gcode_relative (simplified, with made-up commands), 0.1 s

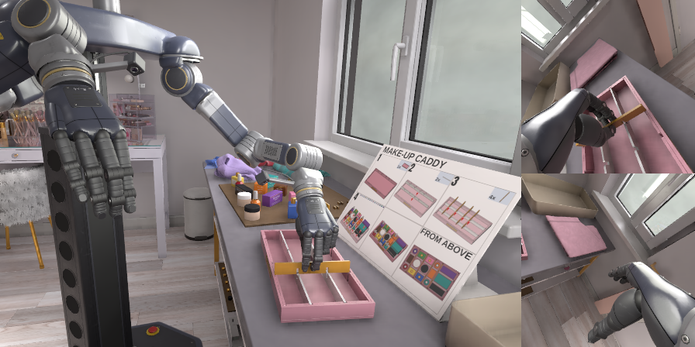R 401 -331 1013, 0 0 -100, 94 -34 0, 96, tips 15 -12 123, 21 106 124, 4 106 125, -13 107 122, -28 104 102. L 572 5 796, 5 -4 -100, -57 82 -6, 0, tips 14 -39 124, 24 -53 126, 6 -54 125, -10 -43 56, -22 -42 51. Base. Camera 762 -610 1143, -43 87 -24, 89 45 2

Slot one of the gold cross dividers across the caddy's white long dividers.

T2 G91 G1 X0.5 Y-0.4 Z-0.8 A-0.2 B0.2 C0.0 S0.0
